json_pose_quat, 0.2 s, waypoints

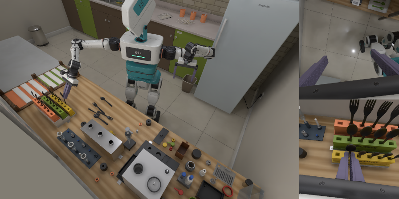R 546 -467 159, 57 -27 -78, -43 -90 -1, 6. L 199 380 264, 0 0 -100, 0 -100 0, 128. Base. Camera 1148 314 1016, -65 -13 -75, -24 97 4
{"right": {"position": [0.546, -0.467, 0.159], "rotation": [0.069, 0.919, -0.210, 0.328], "gripper": 0.006}, "left": {"position": [0.199, 0.380, 0.264], "rotation": [0.000, 1.000, 0.001, 0.000], "gripper": 0.128}, "base": [0.000, 0.000, 0.000]}

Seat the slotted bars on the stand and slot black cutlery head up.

{"right": {"position": [0.556, -0.473, 0.153], "rotation": [0.076, 0.914, -0.222, 0.330], "gripper": 0.000}}
